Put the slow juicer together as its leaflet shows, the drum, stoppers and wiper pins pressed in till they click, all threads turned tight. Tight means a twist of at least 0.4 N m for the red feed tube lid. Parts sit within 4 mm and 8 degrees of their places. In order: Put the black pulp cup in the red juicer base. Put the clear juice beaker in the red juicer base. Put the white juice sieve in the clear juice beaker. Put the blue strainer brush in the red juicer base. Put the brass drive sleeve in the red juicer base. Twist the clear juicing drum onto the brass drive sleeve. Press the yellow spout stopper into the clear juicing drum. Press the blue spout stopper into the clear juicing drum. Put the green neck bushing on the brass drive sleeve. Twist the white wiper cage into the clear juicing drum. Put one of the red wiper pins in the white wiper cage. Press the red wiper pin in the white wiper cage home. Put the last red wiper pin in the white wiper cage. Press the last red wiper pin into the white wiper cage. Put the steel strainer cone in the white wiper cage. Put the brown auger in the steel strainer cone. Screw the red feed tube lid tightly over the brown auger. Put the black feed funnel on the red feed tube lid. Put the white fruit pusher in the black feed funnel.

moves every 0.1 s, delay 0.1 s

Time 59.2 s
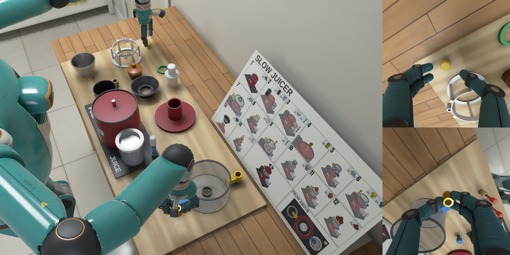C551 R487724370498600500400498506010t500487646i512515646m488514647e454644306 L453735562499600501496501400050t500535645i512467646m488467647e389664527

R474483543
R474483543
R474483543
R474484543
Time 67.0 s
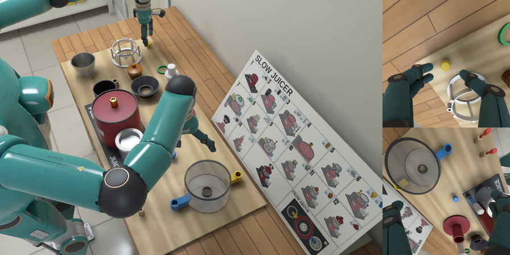C551 R497712399498600501400498506126t500411636i512588638m488588638e469647330 L453735562500600501496501400050t500535645i512467646m488467647e388664527

R534512472
R530515474
R521516481
R512515490
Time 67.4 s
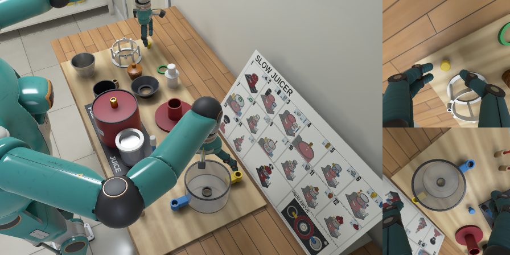C551 R510719388498600501400498506126t500411636i512588638m488588638e468650327 L453735562499600501496501400050t500535645i512467646m488467647e388664527

R506510496499500499500
hold
hold
hold
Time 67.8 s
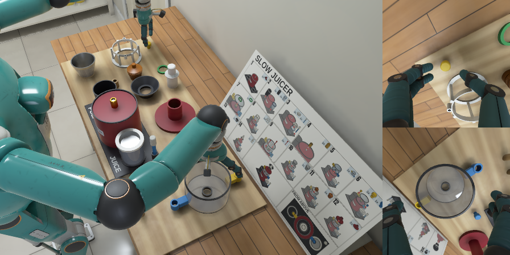C551 R512721387499600500400499506126t500411636i512588638m488588638e468651328 L453735562499600501496501400050t500535645i512467646m488467647e388664527

hold
R501506500t500505504i500495504m500495504
R501512501500500499500
R501517501t500506504i500494504m500495504
R501518500t500507504i500493504m500493504
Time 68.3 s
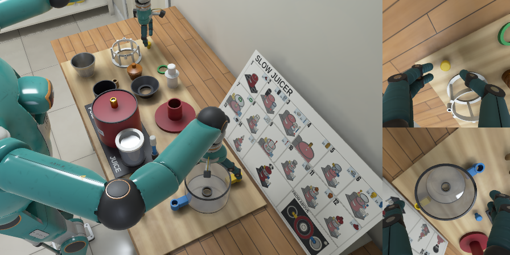C551 R512725388500600500400500505126t500415640i512584641m488584641e469653328 L453735562499600501496501400050t500535645i512467646m488467647e388664527

R501514500t500506503i500493504m500493504
R500508500m500493504
Rt500503502i500495503m500494503
Ri500494502m500494502
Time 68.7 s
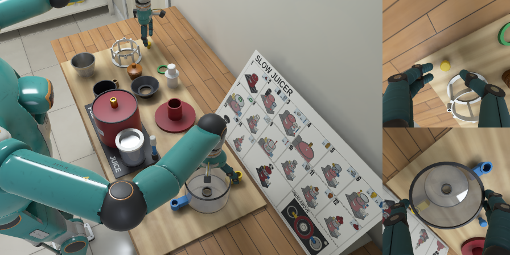C551 R512730387500600500400500506126t500421643i512577645m488577645e469655329 L453735562499600501496501400050t500535645i512467646m488467647e388664527

Rt500503501i500494501m500494501
Rt500504502i500499500m500500501
Rt500506502i500497501m500495502
Rt500519506i500487505m500483505
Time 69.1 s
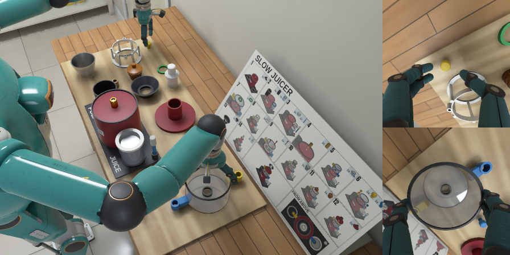C551 R512730387500600500400500505126t500422644i512574646m488575646e469655328 L453735562499600501496501400050t500535645i512467646m488467647e388664527

Rt500532508i500474507m500470507
Rt500536507i500471507m500468506
Rt500539508i500469506m500467505
Rm500468504
hold
R501499500t500540507i500471505
R501488500
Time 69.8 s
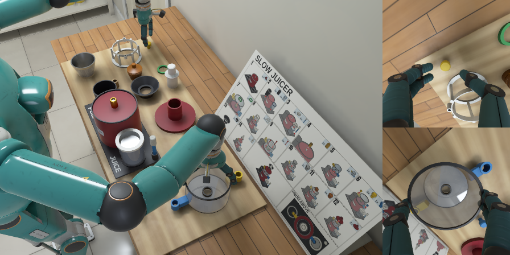C551 R512730387500600500400500506126t500424645i512571647m488571646e469655328 L453735562499600501496501400050t500535645i512467646m488467647e388664527

R500474500
R499459501
R497451502500498500500e498476499
R490451508500494500500
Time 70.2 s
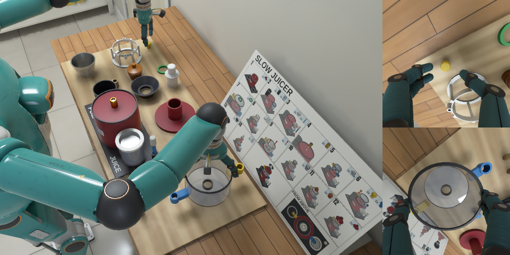C551 R512714388500600500400500504126t500424645i512572647m488571646e468648327 L453735562500600501496501400050t500535645i512467646m488467647e388664527

R482456515500489500500
R476467520500485501500
R472475524500482500500
R470484525499481500500
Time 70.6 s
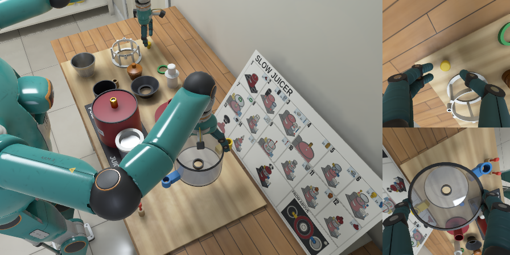C551 R502699396500600500401501483126t500424645i512572647m488571646e468641329 L453735562499600501496501400050t500535645i512467646m488467647e389664526

R470488525499482500500
R471489525500482501500
R471489525500482501500
R470490524500482500500
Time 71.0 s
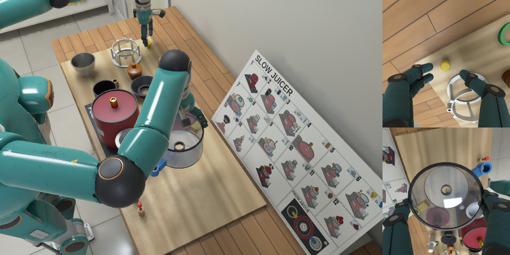C551 R489694407500600499410500456126t500424645i512572647m488571646e470640335 L453735562499600501496501400050t500535645i512467646m488467647e389664526

R470490525500482500500
R471489525500481501500
R471490525500481501500e504493522
R470490525500482500500
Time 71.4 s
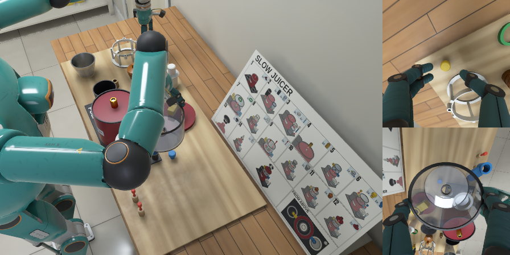C551 R475689418500600499426500432126t500424645i512572647m488571646e471638343 L453735562499600501496501400050t500535645i512467646m488467647e389664526

R470489525500482500500
R470489525500482500500
R470490525500482501500
R470490525500481501500
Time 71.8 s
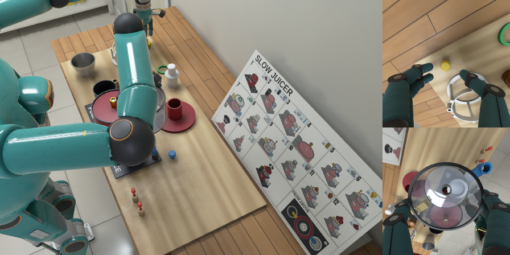C551 R462685429500600499448499415126t500424645i512572647m488571646e472636355 L453735562499600501496501400050t500535645i512467646m488467647e388664527

R471489525500482500500
R470490525500482500500
R470491525500482500500
R471495525500482500500t500539507m500467505
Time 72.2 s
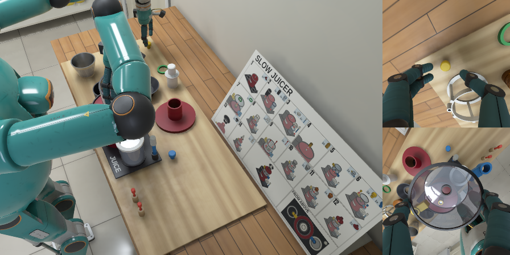C551 R448681439501600499474499403126t500424645i512572647m488571646e471634370 L453735562499600501496501400050t500535645i512467646m488467647e388664527

R472499524500482501500
R479508517500487501500
R489514509501493500500
R495511504
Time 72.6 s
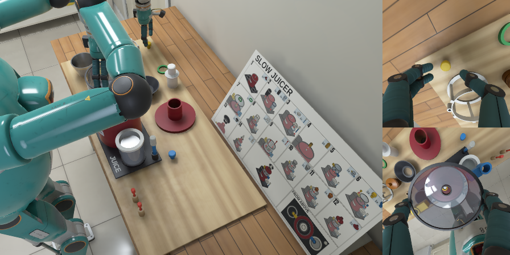C551 R439684447501600499494499400126t500424645i512571647m488571646e469635380 L453735562499600501496501400050t500535645i512467646m488467647e388664527

R499503501
R500500500500500500500
hold
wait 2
R499502499501500499500
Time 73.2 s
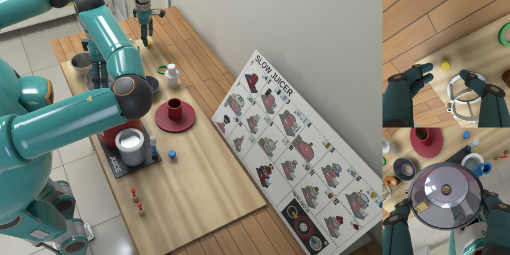C551 R439685447501600499495499400126t500424645i512571647m488571646e469636380 L453735562499600501496501400050t500535645i512467646m488467647e388664527

R499505499501501498500
R499506500
R500506500
R500506500
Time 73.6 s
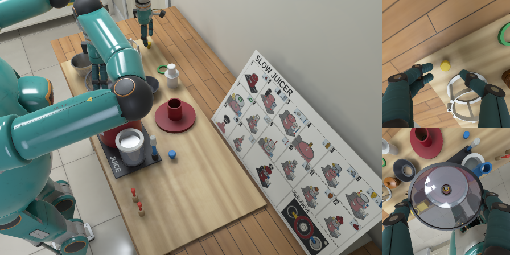C551 R438688447502600500494500400126t500424645i512571647m488571646e470637380 L453735562499600501496501400050t500535645i512467646m488467647e388664527

R500506500
R500508500
R500511500
R500513500
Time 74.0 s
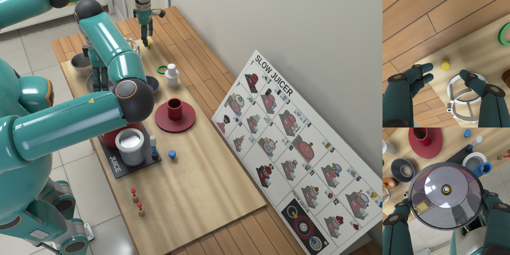C551 R438691447502600500494501400126t500424645i512571647m488571646e470639380 L453735562499600501496501400050t500535645i512467646m488467647e388664527

R500514500
R500512500
R500510500
R500512500
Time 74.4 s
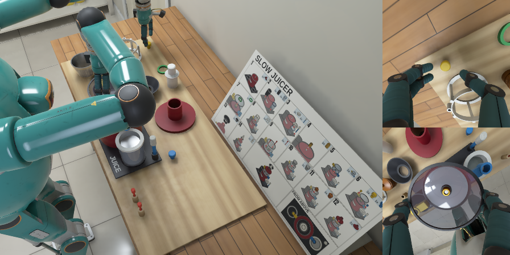C551 R438696447503600501494501400126t500424645i512572646m488572646e470642380 L453734562500600501496501400050t500535645i512467646m488467647e389664526

R500514500
R501514500
hold
hold
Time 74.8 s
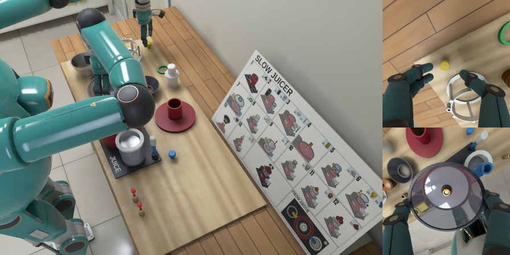C551 R438696447502600501494501400126t500425645i512573646m488572645e470642380 L452735562499600501496501400050t500535645i512467646m488467647e389664526

R501506500
R500499500
R500498500
R500497500t500539507m500467505
